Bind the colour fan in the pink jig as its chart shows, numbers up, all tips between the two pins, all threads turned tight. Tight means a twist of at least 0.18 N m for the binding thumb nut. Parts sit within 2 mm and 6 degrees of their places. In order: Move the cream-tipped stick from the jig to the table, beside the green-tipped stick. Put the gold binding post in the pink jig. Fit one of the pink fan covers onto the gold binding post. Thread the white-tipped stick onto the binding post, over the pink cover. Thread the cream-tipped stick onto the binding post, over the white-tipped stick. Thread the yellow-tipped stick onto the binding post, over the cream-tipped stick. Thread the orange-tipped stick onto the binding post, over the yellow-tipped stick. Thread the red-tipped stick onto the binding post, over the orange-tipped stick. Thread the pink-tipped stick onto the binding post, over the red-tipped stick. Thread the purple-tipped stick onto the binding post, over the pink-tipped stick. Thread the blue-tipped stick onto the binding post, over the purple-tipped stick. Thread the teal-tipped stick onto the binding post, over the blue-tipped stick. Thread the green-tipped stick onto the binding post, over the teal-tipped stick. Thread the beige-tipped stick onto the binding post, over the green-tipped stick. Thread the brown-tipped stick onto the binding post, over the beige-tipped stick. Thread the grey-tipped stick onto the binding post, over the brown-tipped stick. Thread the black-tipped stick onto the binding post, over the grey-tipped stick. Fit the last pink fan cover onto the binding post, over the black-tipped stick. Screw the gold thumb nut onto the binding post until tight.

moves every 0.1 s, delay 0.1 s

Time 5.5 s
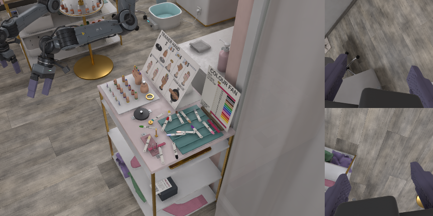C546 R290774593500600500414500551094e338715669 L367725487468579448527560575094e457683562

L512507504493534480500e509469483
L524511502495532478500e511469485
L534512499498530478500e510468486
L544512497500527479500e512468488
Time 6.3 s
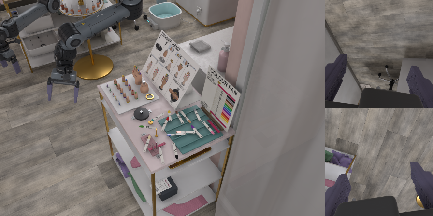C546 R290774593500600500414500551094e338715669 L396733487483593469598520506094e467655550

L570500499508513484500e516476498
L570497501510511486500e513477498
L568494503511509488500e513478500
L565492505510507490500e515482501
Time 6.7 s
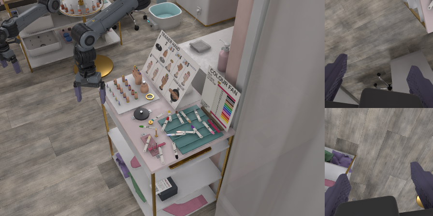C546 R290774593500600500414500551094e338715669 L427733486501599483599496485094e474644549

L560491507510505491500e514484502
Re500500500 L555490509510504493500e512485502
L549490510509503495500e512487503
L542491509508502496500e509487502
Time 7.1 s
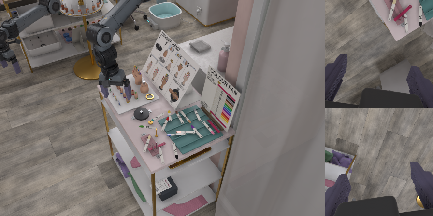C546 R290774593500600500414500551094e339716669 L454729490513599498596487474094e481637550

L536493510507501497500e508492503
L529492510506500498500e509493502
L523494508505500499500e507494502
L517496506504500499500
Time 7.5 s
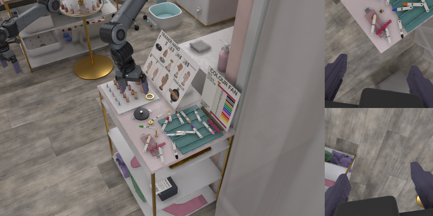C546 R290774593500600500414500551094e338715669 L471725494517598508595486471094e486632551

L512497504
L506498501
hold
hold
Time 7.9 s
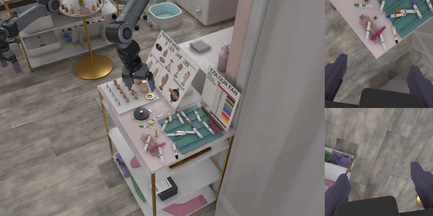C546 R290774593500600500414500551094e338715669 L477724496517598512595487471094e488631552

hold
R500502500 L499501500
R500505500e500506500 L500505500e498504499
R500508500e500511500 L500509500e498509500
R500512500e500514500 L500513501e499513500
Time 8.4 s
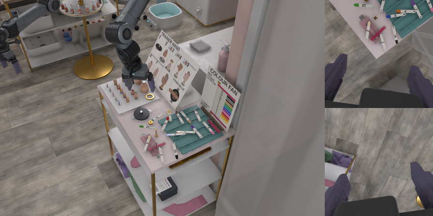C546 R290775593500600500414500551094e338716669 L476725496518598512595486471094e488632552

R500516500e500516500 L500516500e499516500
R500520500e500519500 L500520500e499520500
R500523500e500520500 L500523500e499522500
R500525500e500520500 L500525500e499523499
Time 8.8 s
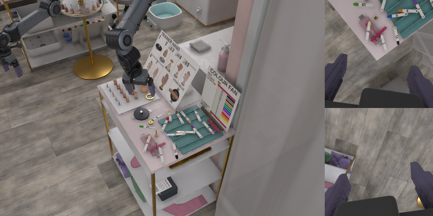C546 R290783593500600500414500551094e338723669 L476733496518598512595486471094e488639552

R500523500e500520500 L500523500e499522499
R500520500e500520500 L500520500e499520500
R500519500e500520500 L500518500e500519500
R500519500e500520500 L500519500e500520500
